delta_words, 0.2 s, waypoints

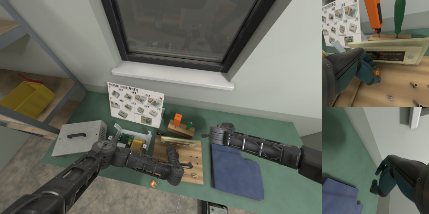R 418 655 193, 60 75 -29, 43 0 90, 8, tips 18 30 107, 18 63 108, 6 43 74, -10 40 66. L 103 788 119, 32 94 13, 38 0 -92, 14, tips 15 -27 124, 15 -66 125, 7 -44 64, -10 -43 56. Base. Head 11 59. Camera 826, 0 86 52, 100 0 0

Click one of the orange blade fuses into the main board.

R open 1t500500500i500500500m500500500r500500500 L up 13 tipaway 0 close 14t501492498i501507498m500500500r500500500 B500500500 E500500
